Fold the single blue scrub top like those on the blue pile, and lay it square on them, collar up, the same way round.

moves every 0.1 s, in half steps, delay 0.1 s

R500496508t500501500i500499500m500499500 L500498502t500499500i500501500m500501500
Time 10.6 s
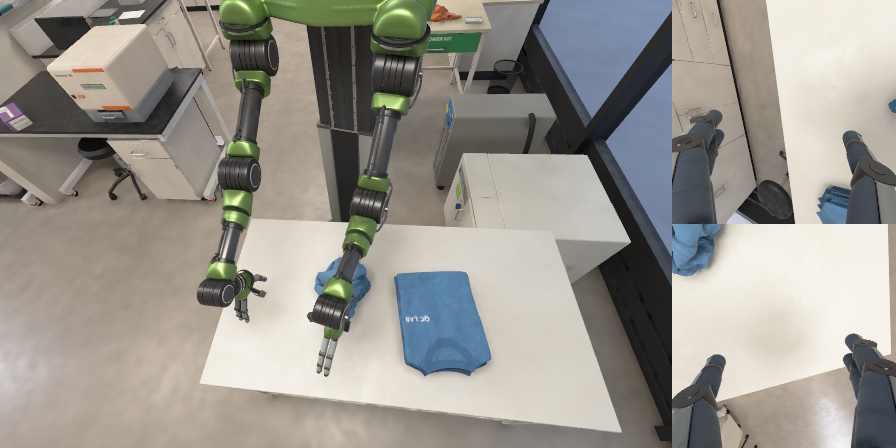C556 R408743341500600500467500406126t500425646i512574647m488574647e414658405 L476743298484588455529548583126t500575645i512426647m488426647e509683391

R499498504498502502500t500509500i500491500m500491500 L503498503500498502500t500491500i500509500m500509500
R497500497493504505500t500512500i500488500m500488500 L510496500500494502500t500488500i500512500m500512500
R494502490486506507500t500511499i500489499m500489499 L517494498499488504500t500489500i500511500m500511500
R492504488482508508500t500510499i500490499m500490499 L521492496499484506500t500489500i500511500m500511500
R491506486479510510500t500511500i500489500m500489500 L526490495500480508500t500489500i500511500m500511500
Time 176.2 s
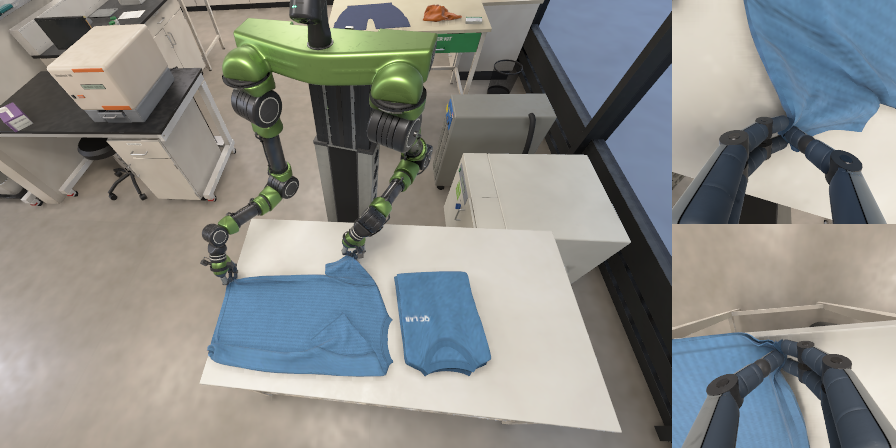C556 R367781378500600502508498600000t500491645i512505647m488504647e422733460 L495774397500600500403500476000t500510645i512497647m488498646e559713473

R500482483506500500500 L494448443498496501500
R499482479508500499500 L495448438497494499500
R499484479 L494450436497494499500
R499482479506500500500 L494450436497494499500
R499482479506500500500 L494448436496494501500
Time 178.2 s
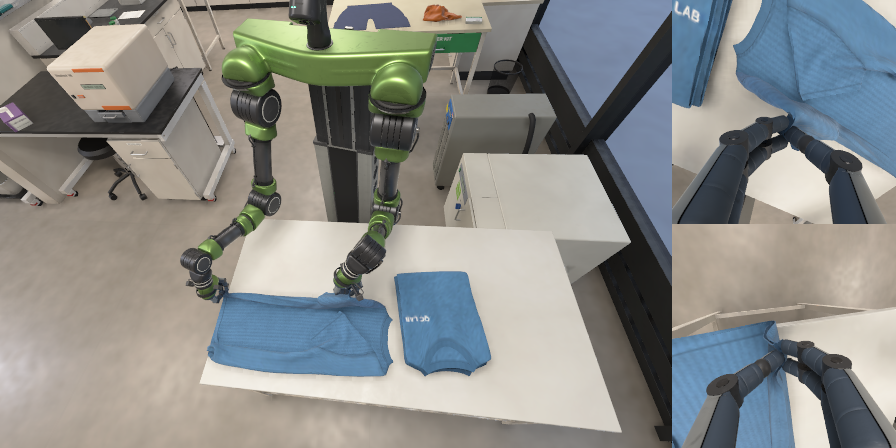C556 R365771359502596526508473596000t500491645i512505647m488504646e408728435 L490743344501600502408501462000t500510645i512497647m488498646e526733421

R499516479510500499500 L496556436508502499500
R499516479510500499500 L495558438508502499500
R500514481508500499500 L496556440508502499500
R500514483509500501500 L496554442507504502500
R500514483509500501500 L496552442507506502500
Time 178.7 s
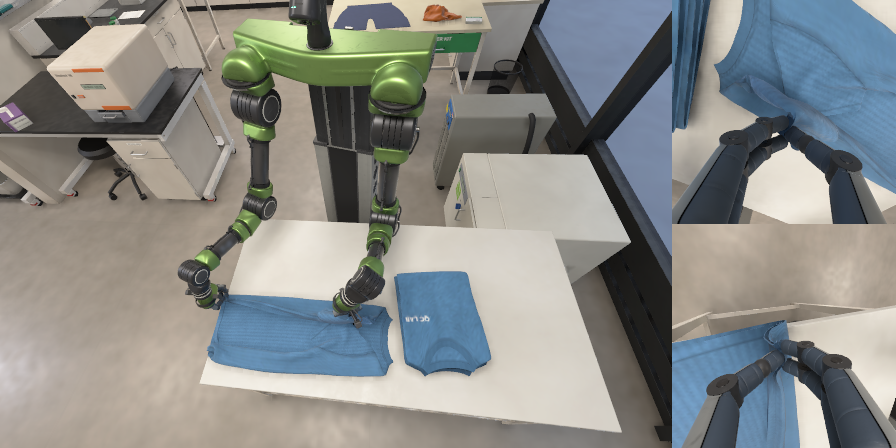C556 R365775354503594534508466594000t500491645i512505647m488504646e405725428 L489755330502600509407505464000t500510645i512497647m488498646e523731409

R498514484509500501500 L495554444507506502500
R498514484508500499500 L496556446506506500500
R499516485508500499500 L496554448506506500500
R500514487508500499500 L498552452506506500500
R500514489508500499500 L497546456506506500500
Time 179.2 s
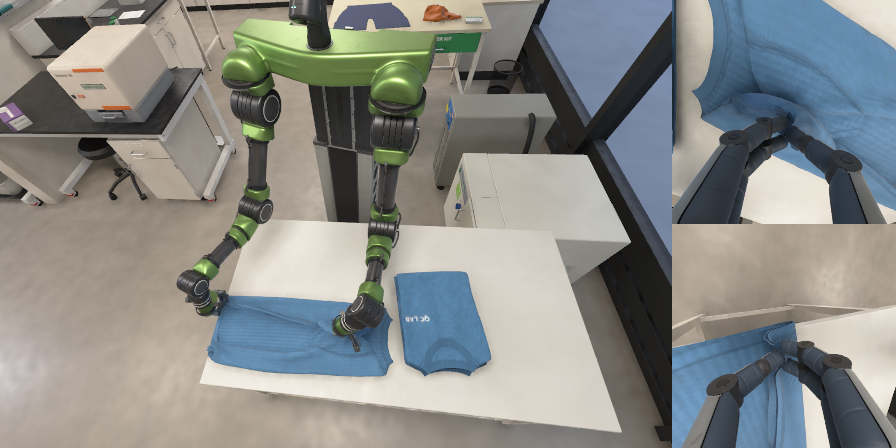C556 R364778350503592540508460591000t500491645i512505647m488504646e403722422 L488767318502599515405506468000t500510645i512497647m488498646e522729398

R500512489508500499500 L497544461504506501500
R500514489 L497538463504506501500
R499512490504500501500 L499536466
R499512492 L498530471503504501500
R500510494504500499500 L498528475503504501500
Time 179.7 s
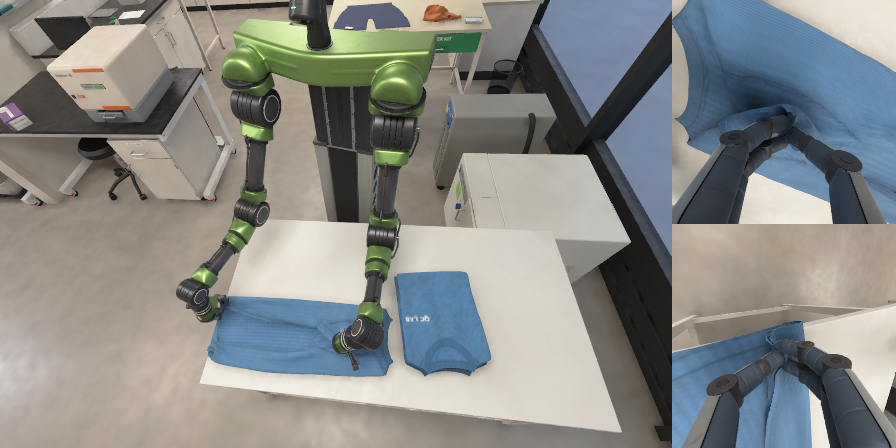C556 R364782348504589545508455589000t500491645i512505647m488504646e401719416 L487776309502598519404508473000t500510645i512497647m488498646e520725388

R501508496 L498522477
R501508496 L500520481503502501500
R499506498503500501500 L500512487
hold
L500500500
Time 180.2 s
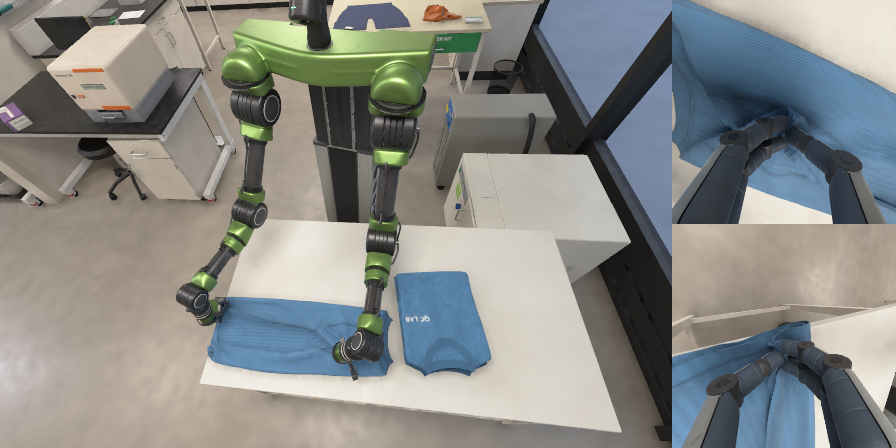C556 R364784346504588547507453588000t500491645i512505647m488504646e400717414 L487782305502598521404508475000t500510645i512497647m488498645e519723382

Lm500520488
hold
hold
R501496504497500499500 L501492508
R502490506496500499500 L503484514497498499500
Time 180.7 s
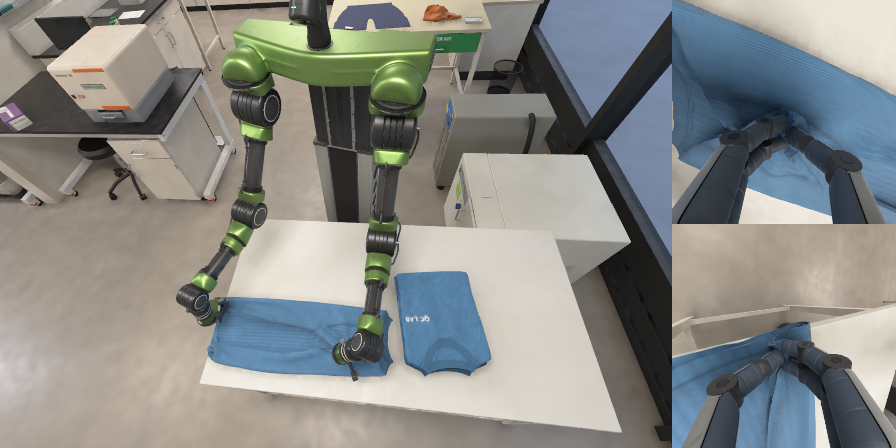C556 R364784346504588548508452588000t500491645i512505647m488504646e400717413 L487782304502598521404507475000t500510645i512497647m488498645e519722382

R501486510494500500500 L503474520
R502482512494500500500 L503468527496498499500
R503480516494500500500 L502462531496498501500
R503478516492500501500 L503458537496496501500
R502478516492500501500 L505454543496496499500
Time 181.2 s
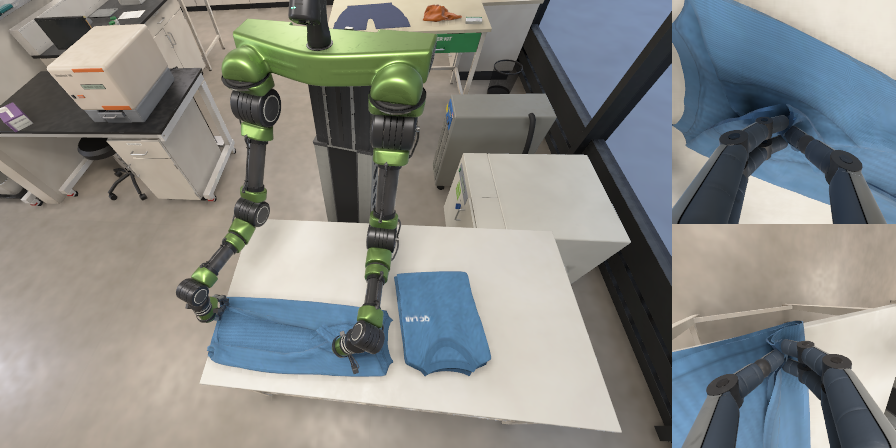C556 R364781348504590544507456590000t500491645i512505647m488504646e401719417 L487776309502598519404507473000t500510645i512497647m488498645e520725387

R502480516492500501500 L504452547496494499500
R502480516492500501500 L505450551494494500500
R502482518492500501500 L504450552494494500500
R502482518492500501500 L504450554494494500500
R502484518492500501500 L504450554494494500500
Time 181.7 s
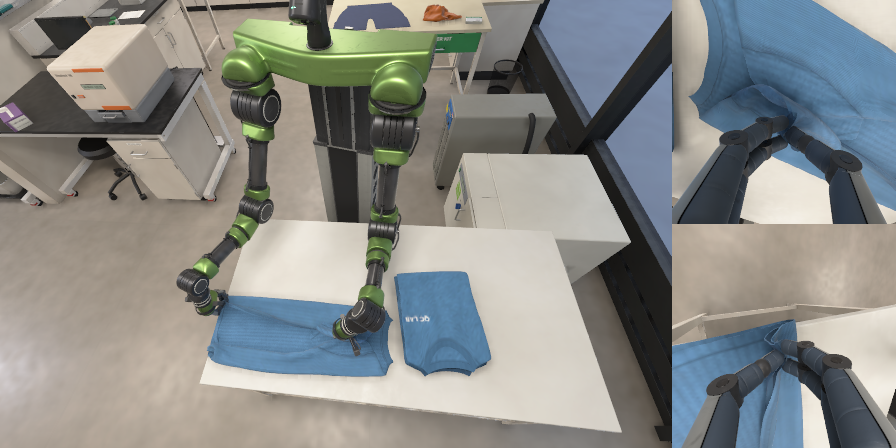C556 R365777351503593538508462592000t500491645i512505647m488504646e403722423 L488766318501599514405506469000t500510645i512497647m488498645e522729398

R502484516492500501500 L505452556494494500500
R502486518491500499500 L506454557494496500500
R502488518491500499500 L506456557494496500500
R503488520492500501500 L506458559494496500500
R504490522490500501500 L507458561491496499500
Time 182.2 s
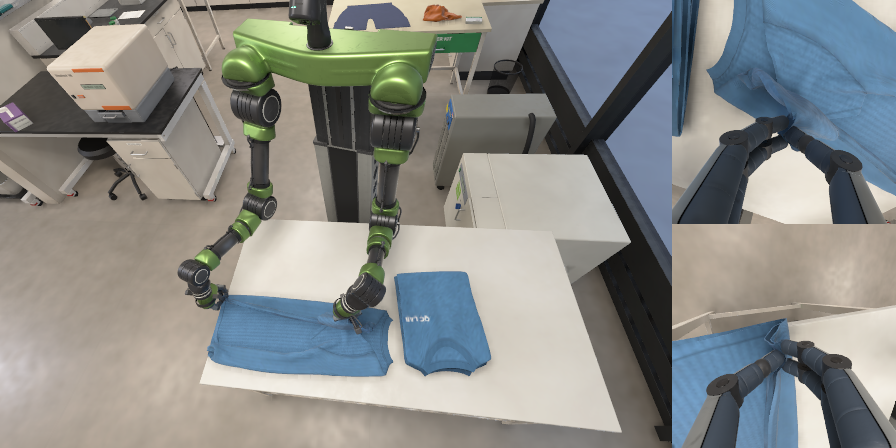C556 R365774355503595532508468594000t500491645i512505647m488504646e405725428 L489756330500600509406504465000t500510645i512497647m488498645e523731408

R502488525488500502500 L508460563491498499500
R503490527487502500500 L506460564489500500500
R501490527487502500500 L506462566490500501500
R502494529487500500500 L507466568490500501500
R504494530488500502500 L507470568492500501500
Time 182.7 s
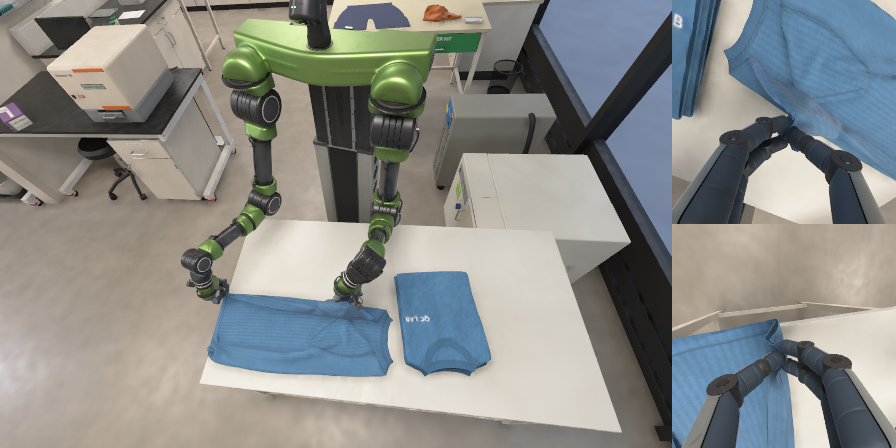C556 R365772359503597524509476597000t500491645i512505647m488504646e408728436 L490748343500600502407501464000t500510645i512497647m488498645e526733420

R504496530490500501500 L507478568492502501500
R502496531490500501500 L507486568492502501500
R502502531489500500500 L508498565494502500500
R502504531488500502500 L508508565496504499500
R505510532490500501500 L507516561496506499500
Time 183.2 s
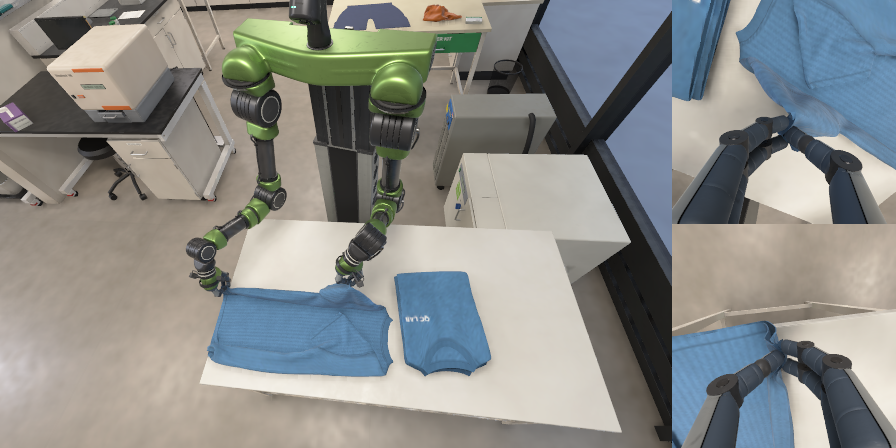C556 R366772365502599516508484598000t500491645i512505647m488504646e412731444 L491745356500600496406499465000t500510645i512497647m488498646e530732435

R504510530490500501500 L507522557
R503512527492500501500 L505524551498504501500
R502512523492500501500 L505526545498504501500
R500512519494500500500 L504524537
R502510518494500500500 L504520530498502501500
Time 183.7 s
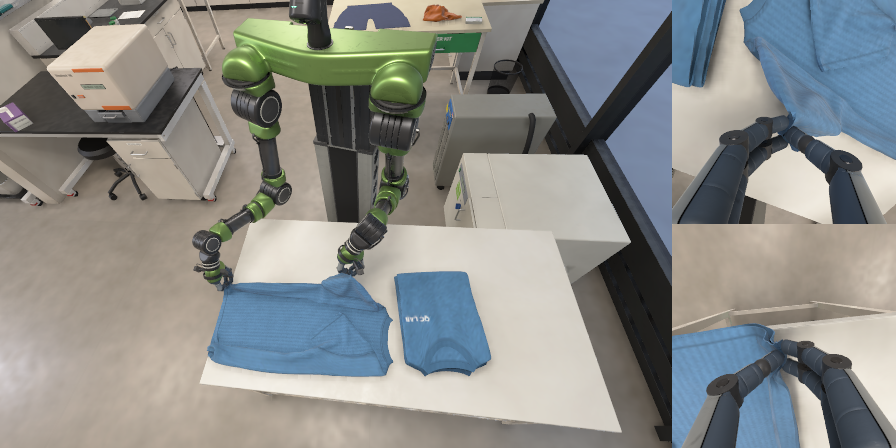C556 R366774370501600509509491599000t500491645i512505647m488504646e416732452 L492750367500600494405498468000t500510645i512497647m488498646e536729450

L503514520
hold
hold
hold
hold
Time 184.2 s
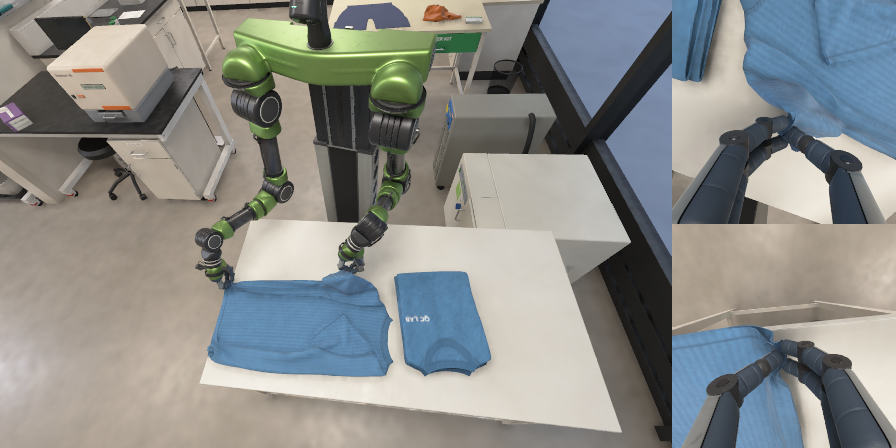C556 R366776372501600507509493599000t500491645i512505647m488504646e418732454 L493752370500600493405498469000t500510645i512497647m488498646e539727455

hold
hold
hold
hold
hold
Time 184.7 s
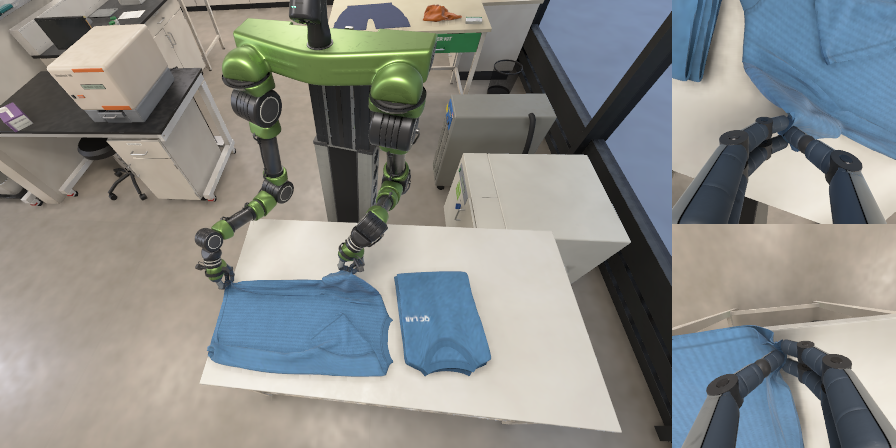C556 R366776372501600507509493599000t500491645i512505647m488504646e418732454 L493752370500600493405498469000t500510645i512497647m488498646e539727455

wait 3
R501500504 L501504510500502500500
R501502508498500501500 L502508516
R502506512 L502516525
R501506515496500501500 L504520530498502501500
R503506514496500501500 L504522535498504501500
R503508514496500501500 L504522537
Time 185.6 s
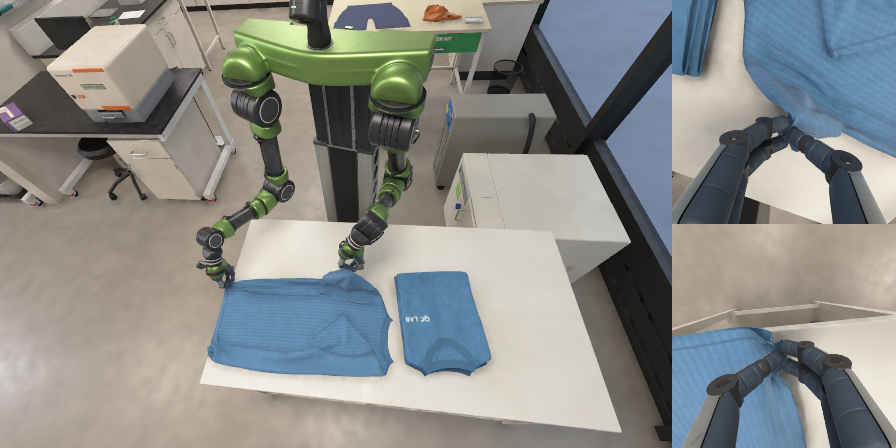C556 R366777374501600505509495599000t500491645i512505647m488504646e419732456 L493755374500600493405498470000t500510645i512497647m488498646e541725459

R503508514496500501500 L504522535500504500500
R501508515496500501500 L504524535
R501508515496500499500 L504524535500504500500
R502508516496500499500 L504524537
R503508516 L504522535
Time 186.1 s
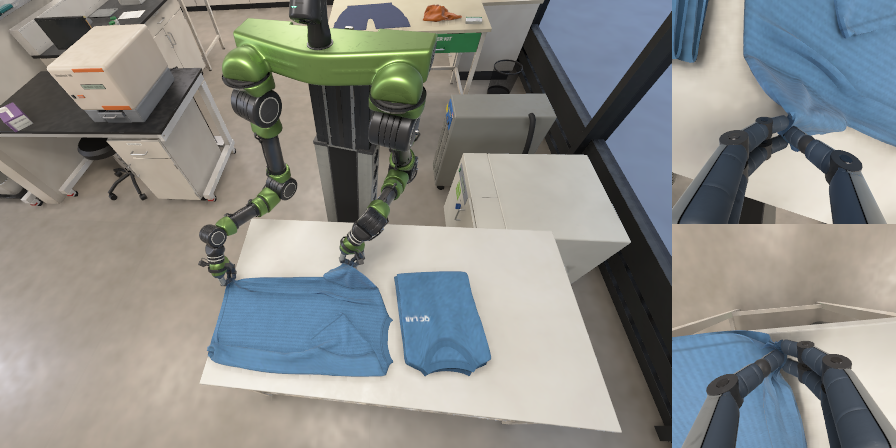C556 R367779376500600503509497600000t500491645i512505647m488504646e421733459 L493760381500600493404498472000t500510645i512497647m488498645e547721466

R503506514496500501500 L504522535500502500500
R502506512 L502520531
R501504510 L502518525500504500500
R500502506498500501500 L502510516
hold
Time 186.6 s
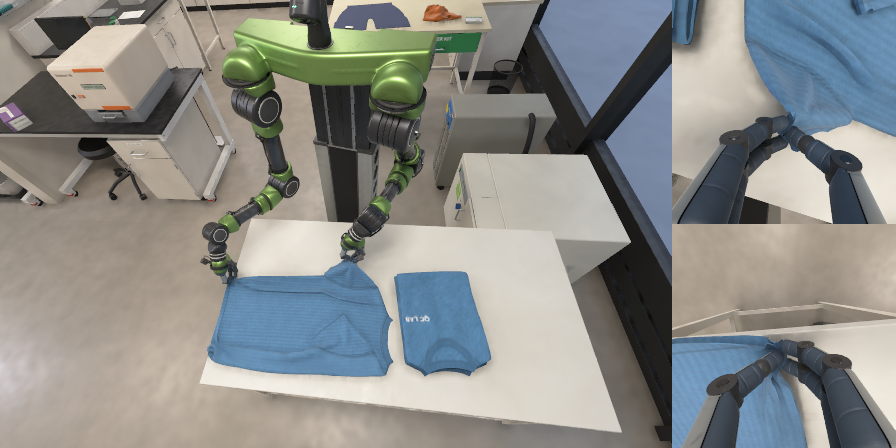C556 R367780379500600501509499600000t500491645i512505647m488504646e423733462 L494764387500600493403498474000t500510645i512497647m488498645e553716471

hold
R501500502 L501500502
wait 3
R499496498 L501494496500498500500
R501494496502500499500 L500490487
R499492492 L499484479
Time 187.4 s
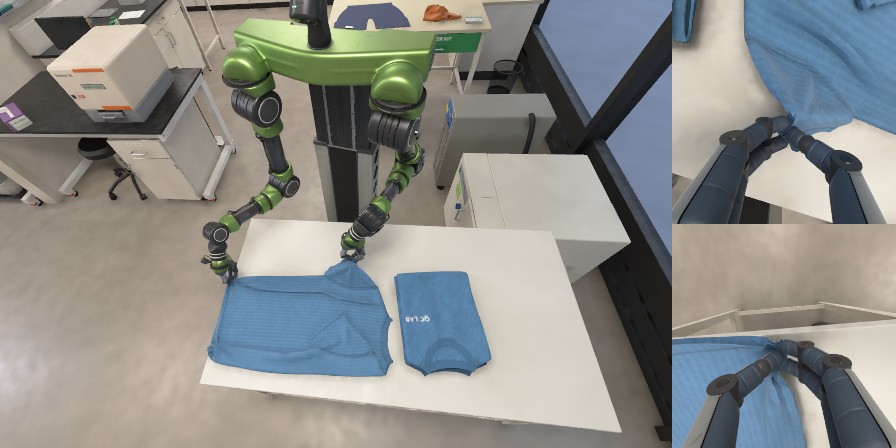C556 R367780379500600500509500600000t500491645i512505647m488504646e424733462 L494764388499600493403498474000t500510645i512497647m488498645e553716471

R500490489504500499500 L500482475500498500500
R500488487504500501500 L498480471502498499500
R499486485506498500500 L498476469503496501500
R500486483506498500500 L497474463
R499486479506500498500 L498470458502496499500
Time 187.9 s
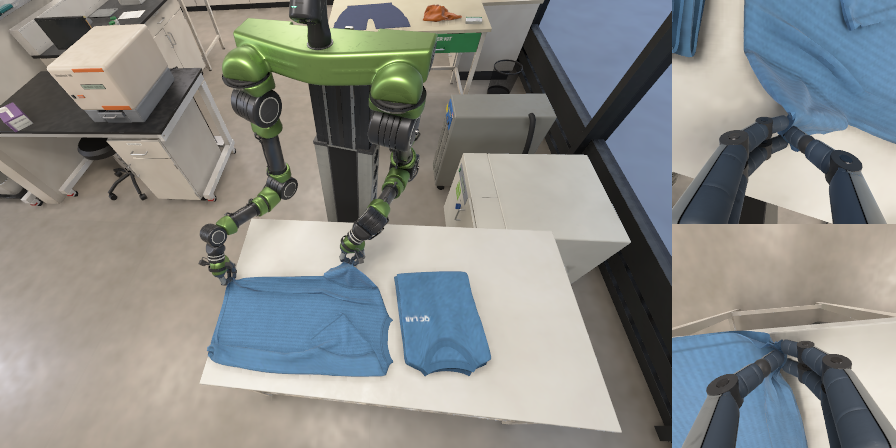C556 R367778376500600503508497600000t500491645i512505647m488504646e422733459 L494760382499600494404498472000t500510645i512497647m488498645e548719468

R498486477506500500500 L497468455502496499500
R498486475508500499500 L497466450502494499500
R499488473510500499500 L496466446502492499500
R499488473510500499500 L495464444502492499500
R499490473510500499500 L495466444502492499500
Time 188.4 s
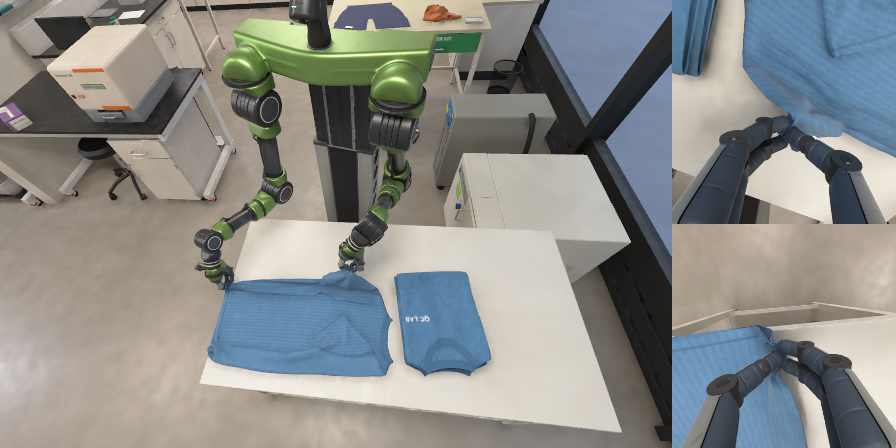C556 R366775371501600509508491599000t500491645i512505647m488504646e417732453 L493754371500600495405498468000t500510645i512497647m488498645e540726457

R499490473510500499500 L495472444503492501500
R497494473510500499500 L495482444503494501500
R499498473510500499500 L494494443504496501500
R498504475513500500500 L494506443506498500500
R500508477513500500500 L494516441508498499500
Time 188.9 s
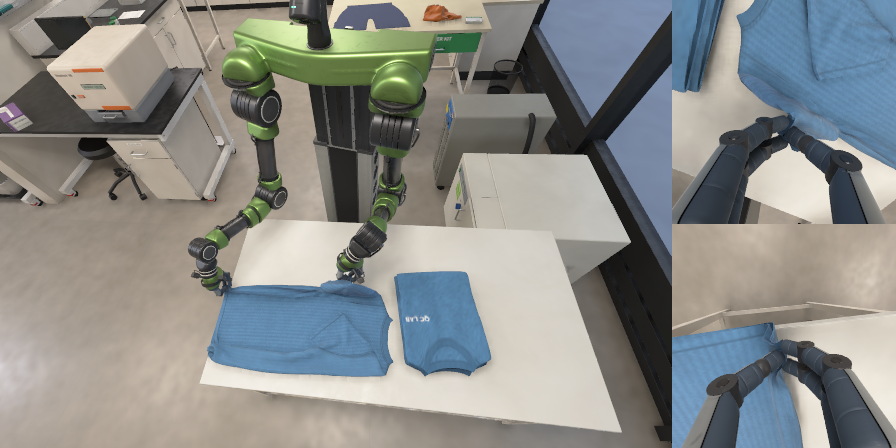C556 R366774365502599517508483598000t500491645i512505647m488504646e413731445 L491750359500600498407499464000t500510645i512497647m488498645e533731442

R498508477515500499500 L496524440508498499500
R499510479513500500500 L496526442508500499500
R500510481513500500500 L495528444510502499500
R500510483510500499500 L496530446510504499500
R501510485510500499500 L496534448511504500500
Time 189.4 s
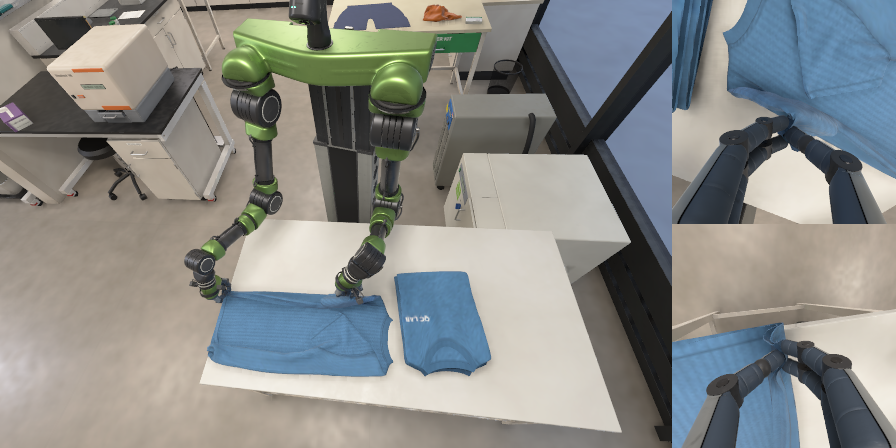C556 R365777361502596527508473596000t500491645i512505647m488504646e409729438 L490755347501600505407502464000t500510645i512497647m488498645e528733428

R499508485508500499500 L497536450511504500500
R500510487508500499500 L497538450511504500500
R500510487508500499500 L497540450510504499500
R500510489508500499500 L498542452508504499500
R499510490508500499500 L497542455508504499500
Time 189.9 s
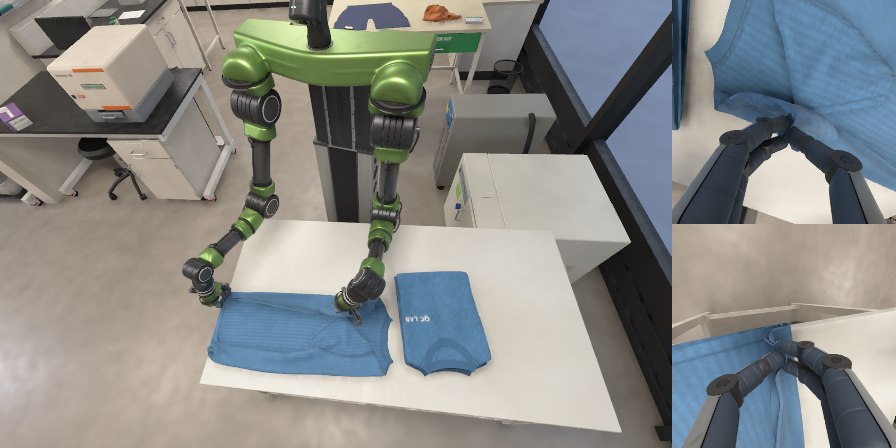C556 R365779358503594533507467594000t500491645i512505647m488504646e407727432 L489763336501599513406506467000t500510645i512497647m488498645e525732416

R499508492508500499500 L497542456509504501500
R500508494508500499500 L497542456509504501500
R500508494506500500500 L498542458509502501500
R500508494506500500500 L497540463508502499500
R501508496506500500500 L497538467508504499500
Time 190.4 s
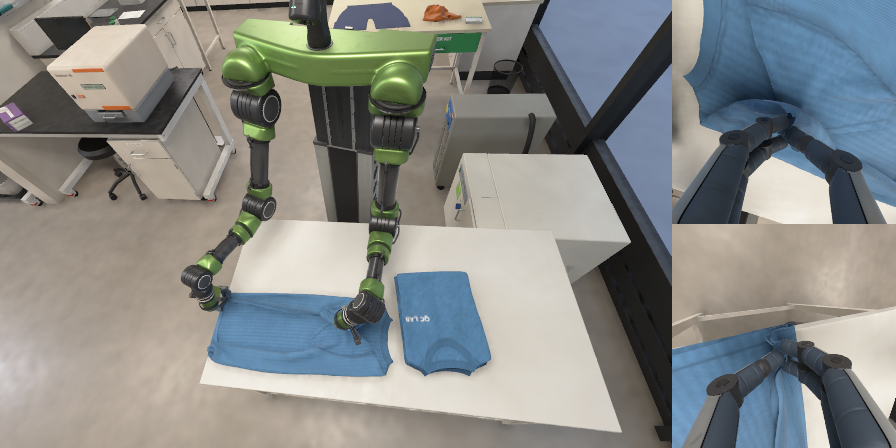C556 R365781356504592539507461592000t500491645i512505647m488504646e405725427 L489772327502598520405508470000t500510645i512497647m488498645e523731405

R501506496 L498534471506504500500
R501504496 L500530475504504501500
R499504496503500501500 L499526479503504501500
R499504498 L498522482503504501500
L499518485503504501500
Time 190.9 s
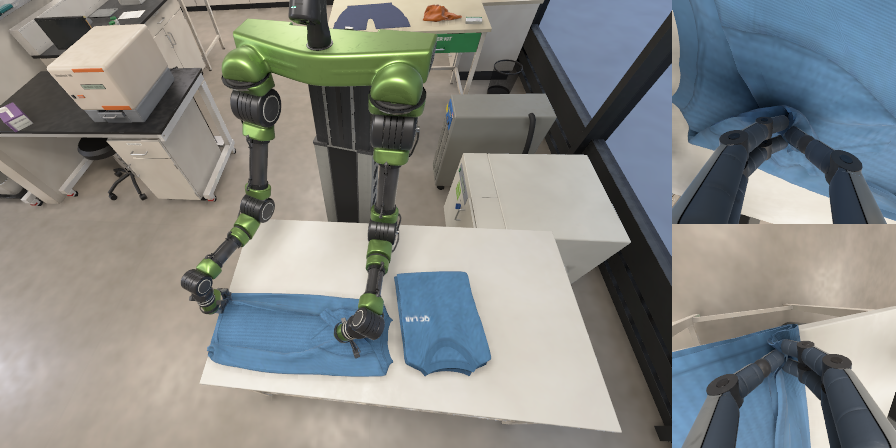C556 R365783355504591541507458591000t500491645i512505647m488504646e404723425 L488779321502597525404509473000t500510645i512497647m488498645e521729397

R500502500
L501506497
hold
hold
L501498502
hold
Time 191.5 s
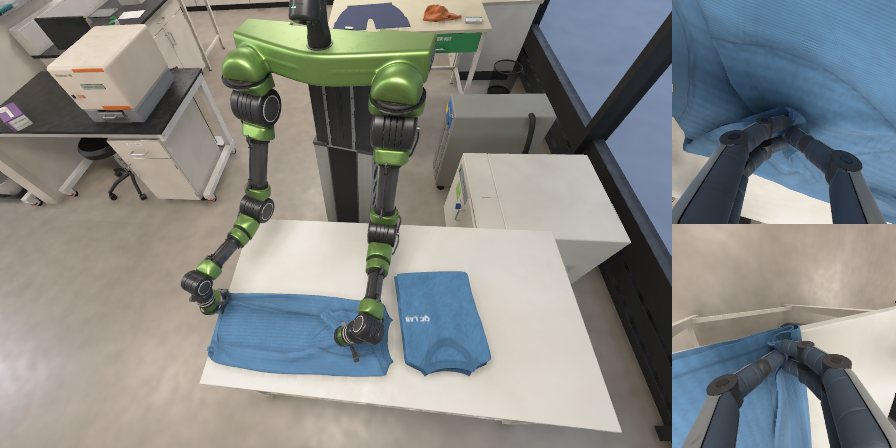C556 R365783354503591542507458591000t500491645i512505647m488504646e404723424 L488781319502597526404509475000t500510645i512497647m488498645e521728394

R502498499t500526484i500480488m500480488 Lt500474484i500522487m500517490
R502496499t500511493i500494495m500494495 L500498500t500488493i500507494m500503496
R501496497t500493499i500510499m500511499 L499498498t500506499i500489498m500487500
R499494498t500486501i500516500m500517500 L499498496t500513501i500483500m500481502
R499494496t500484502i500517501m500517501 L501496496t500516502i500482501m500481502
R501494497t500491502i500510501m500510501 Lt500509502i500489501m500489501
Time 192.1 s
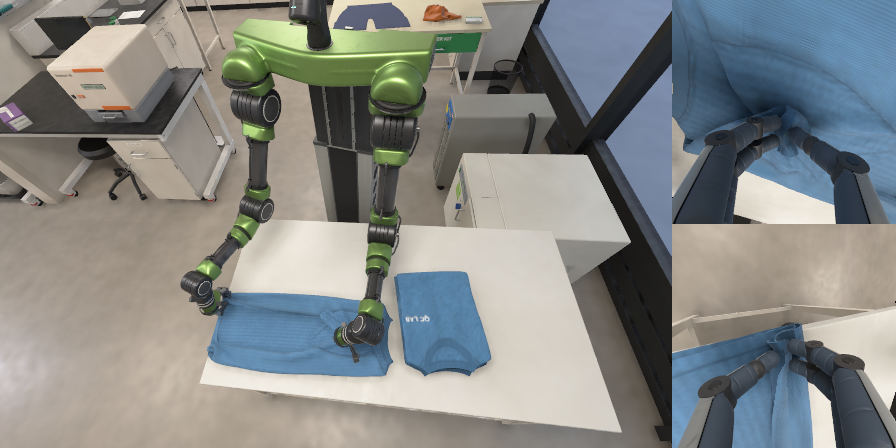C556 R365783354503591542507458590015t500483644i512515646m488515645e404723424 L488781318502597526404509475015t500517644i512485646m488485646e521727394

R501494497i500503501 L501496497i500496500m500496500
R501494497m500500501 L501498497
R501492496t500501500 L501498496t500499500m500501500
hold
R501494497 L499498498
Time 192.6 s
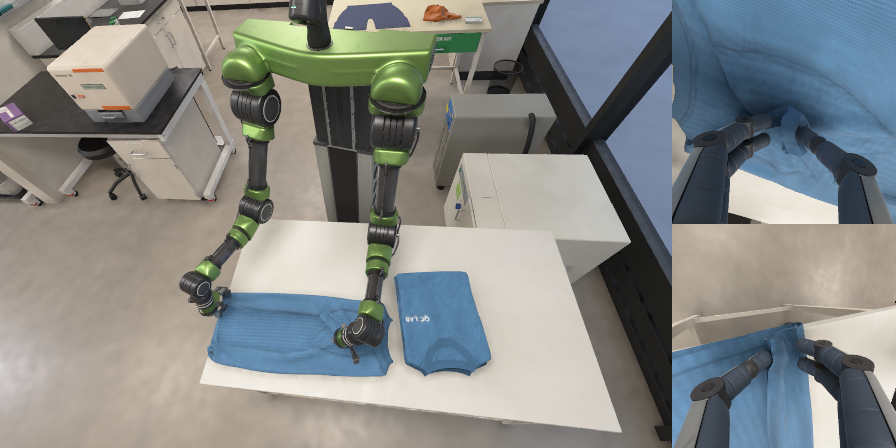C556 R365781353503591542507458591027t500477646i512521647m488522647e403722423 L488781317502597526404509475027t500523646i512478646m488478646e521727393

L500498500
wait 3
L501498502
hold
L501496502
hold
hold
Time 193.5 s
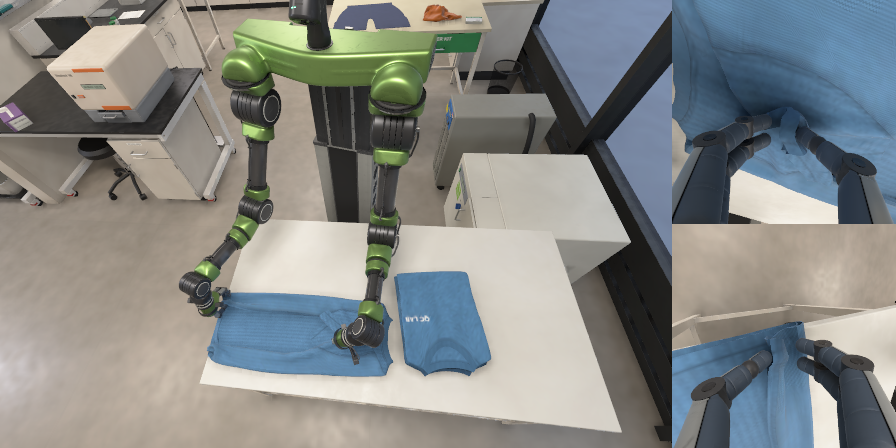C556 R365781352503591542507458591026t500478645i512521647m488521647e403722422 L488781317502597526404509475026t500522646i512478646m488479646e521727392

hold
R499492496 L502490499
R497486491 L502478495
R493476487 L500466489
R493472487498500501500 L500458487496500501500
R495468491494504500500 L498456488490500501500
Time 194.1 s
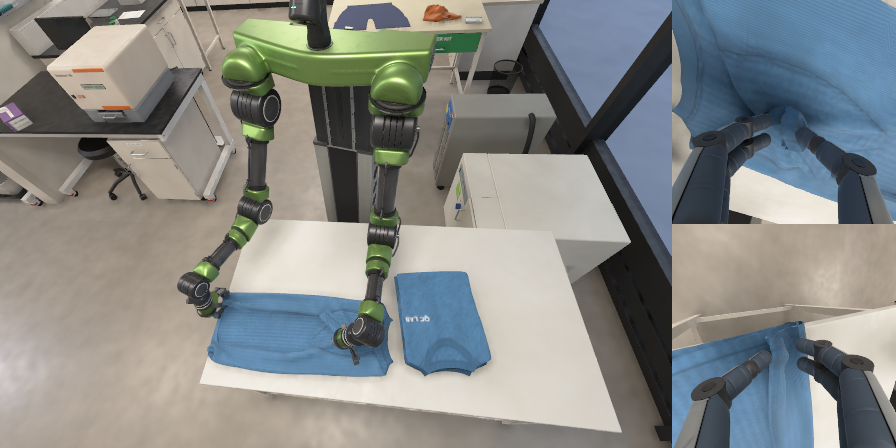C556 R364779351503591542507458590026t500478645i512521647m488521647e403721421 L488778316502597526404509475026t500522646i512478646m488479646e521727391

R496466495488506502500 L497454491484500502500
R496466499486508503500 L494456494479500501500
R494466502485508505500 L492456496477500502500
R494466502485508505500 L489458498475500502500
R495468504484508503500 L489460498477502502500
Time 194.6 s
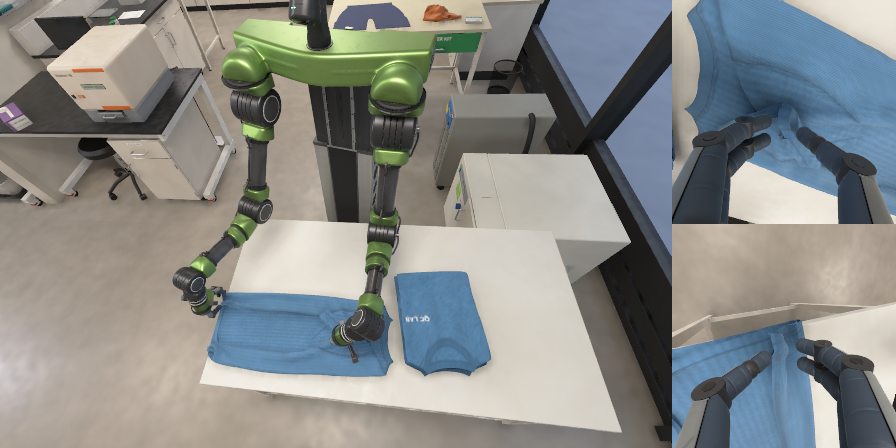C556 R363773349503594535511465593026t500478645i512521647m488521647e403722423 L487769314501599515404505474026t500522646i512478646m488479646e521727394

R495470504486506503500 L487468500480502503500
R495476504490504501500 L490474501484500502500
R499484503494502502500 L494484502
L497490503494500500500
hold
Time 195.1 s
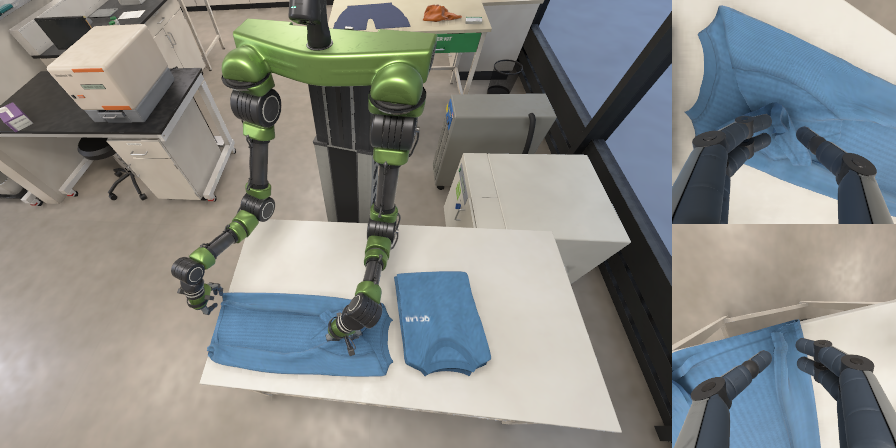C556 R362767349503596526516474595026t500478645i512521647m488521647e404724426 L484762313500600501403500474026t500522646i512478646m488479646e521729398

L501498502
hold
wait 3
R502500499 B500500499
R506500498 B500499497
R511498494500498500500 B500499495
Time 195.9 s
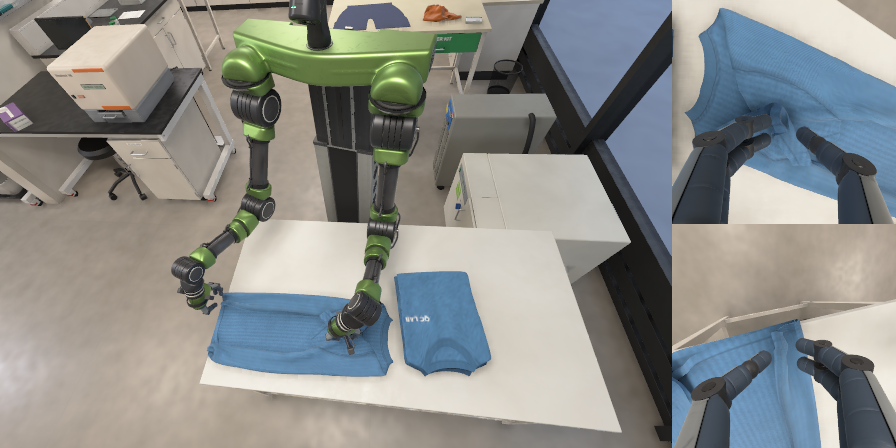C556 R362767349502597526516474595026t500478645i512521647m488521647e404724426 L484762313500600500403500474026t500522646i512478646m488479646e521729399

R516498490 B500499494
R520498484500496500500 B500499492
R525498480500496500500 B501498490
R530498476500494500500 B501497487
R533500474500492500500 B501497486
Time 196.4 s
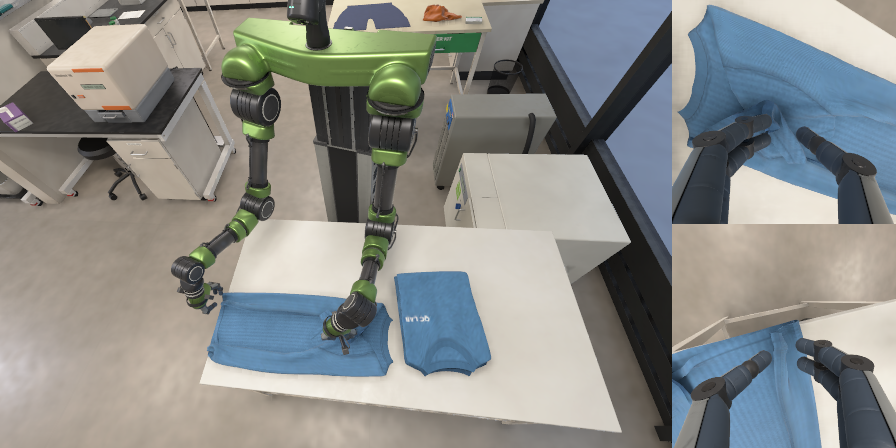C556 R362767350502596526517474595026t500478645i512521647m488521647e403724427 L480762313500600500403500477026t500522646i512478646m488479646e519729398

R536500471500492500500 B500497484
R541498468498492501500 B500497483
R546498465498492501500 B500496482
R549498461500490500500 B501496481
R551498457499490498500 B501496479
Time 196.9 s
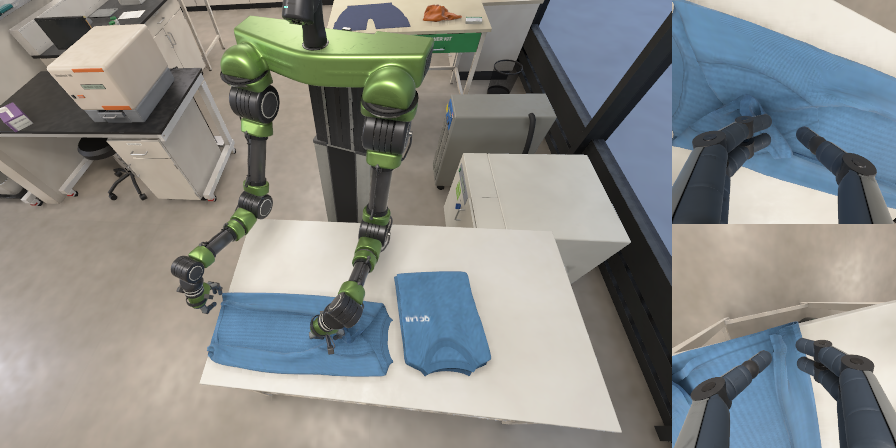C556 R361767350502597526517474595026t500478645i512521647m488521647e402723429 L470762314500600500402500482026t500522646i512478646m488479646e513729396

R554498455499490498500 B501496477
R556500455499490498500 B501495477
R558498455500488500500 B501495476
R561498452500488500500 B501495476
R563498452500488500500 B501495475
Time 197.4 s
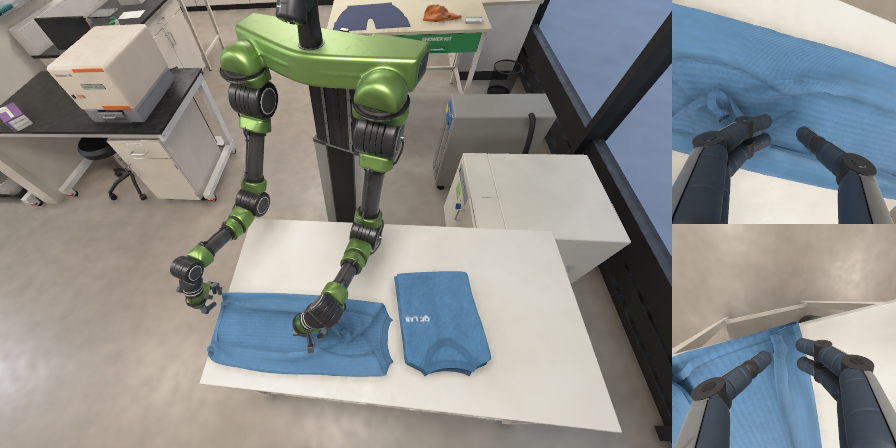C556 R361767350503596526517474595026t500478645i512521647m488521647e399721430 L456762315500600500400500490026t500522646i512478646m488479646e506729394

R563498450498488501500 B501495475
R563498449498488501500 B500495474
R563500449500488500500 B500495474
R563498450499488498500 B501495474
R563498450499488498500 B501495474
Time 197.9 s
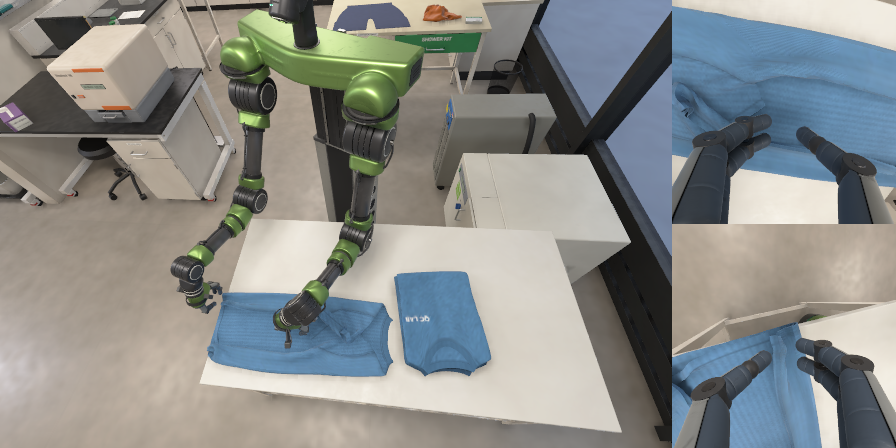C556 R361767350502596526518474595026t500478645i512521647m488521647e397718432 L440762319500600500400500499026t500522646i512478646m488479646e497729393

R562500449499488498500 B501495475
R559498449500488500500 B501495476
R559498452500488500500 B501495476
R557498455498488501500 B501495477
R556498457498488501500 B501496478
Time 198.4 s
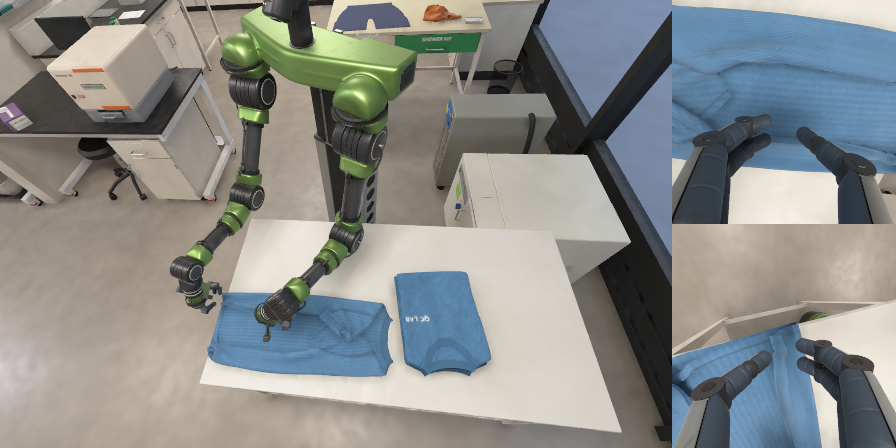C556 R360767350503596527518473595026t500478645i512521647m488521647e395714432 L425762324500600500400500508026t500522646i512478646m488479646e488729392

R552498459498490501500 B501496479
R548498461500490500500 B500496480
R547498463499492499500 B500496482
R542498466499492499500 B500497484
R539496469499492499500 B501497485
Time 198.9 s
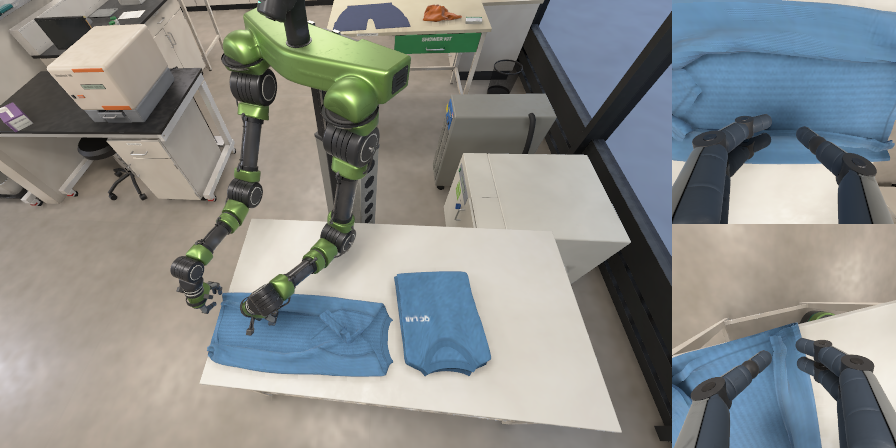C556 R361767350502596526517474595026t500478645i512521647m488521647e395711433 L413762329500600500401500515026t500522646i512478646m488479646e481729393

R533498474500492500500 B501497486
R530498476 B501498488
R524500482500496500500 B500498490
R522498486500496500500 B500498492
R520498488 B500499494
